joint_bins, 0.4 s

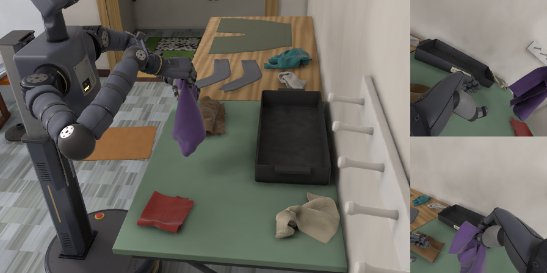R joints 86 51 -63 125 66 -62 74, 506 -62 382, 13 54 -83, 95 17 26, 0, tips 15 43 124, 22 53 126, 2 49 126, -13 47 121, -27 49 109. L joints 1 68 -28 135 10 -20 126, 447 142 201, 24 -91 -34, -97 -26 0, 42, tips 15 -18 125, 21 -76 126, 4 -76 126, -13 -76 122, -27 -78 109. Torso joints 704. Base. Camera 801 -1345 1019, -16 82 -55, 99 15 -6

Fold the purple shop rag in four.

128 128 128 128 128 128 128 0 128 128 128 128 128 128 128 128 128 128 128 128 128 128 128 128 128 128 128 128 128 128 113 128 128 128 128 128 128 128 128 128 128 128 128 128 128 128 128 128 128 128
